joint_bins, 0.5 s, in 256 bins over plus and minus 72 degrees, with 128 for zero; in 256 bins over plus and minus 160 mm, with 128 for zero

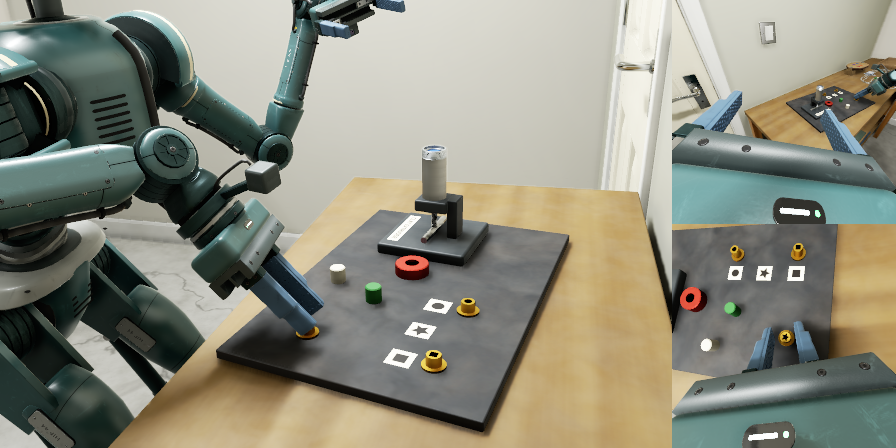R joints 102 82 -106 135 -128 63 63, 444 -313 39, 65 -1 -76, -2 -100 0, 29. L joints 34 30 29 118 -91 89 -34, 452 294 269, 66 -75 -8, -73 -62 -26, 110. Torso joints 291. Base. Camera 591 -880 380, -17 91 -39, 98 16 -6

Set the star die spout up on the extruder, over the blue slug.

126 128 127 128 125 127 129 66 128 128 128 128 128 128 128 255 128 128 128 128
